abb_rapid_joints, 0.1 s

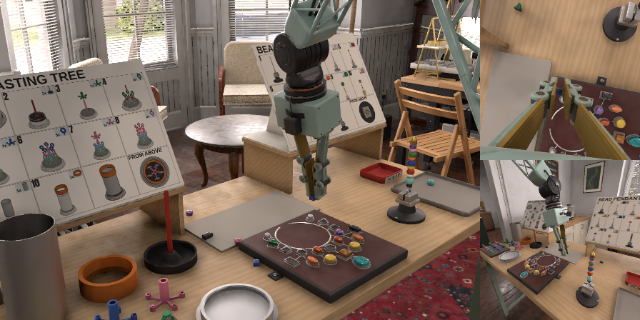R joints 24 33 103 -18 38 77, 730 -381 91, 4 -23 -97, -100 -5 -3, 12. Torso joints 33. Base. Camera 7 457 559, 72 -60 -34, -65 -76 -2
MoveAbsJ [23.9,32.7,102.7,-18.0,38.4,77.1], vmax, fine, tool0;
g_MoveTo 12.4;
Set_torso [33.3];
Set_base [0.0,0.0,0.0];

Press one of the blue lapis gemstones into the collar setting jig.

MoveAbsJ [24.6,30.7,107.9,-18.6,37.4,79.1], vmax, fine, tool0;
g_MoveTo 7.0;
Set_base [0.0,0.2,0.0];
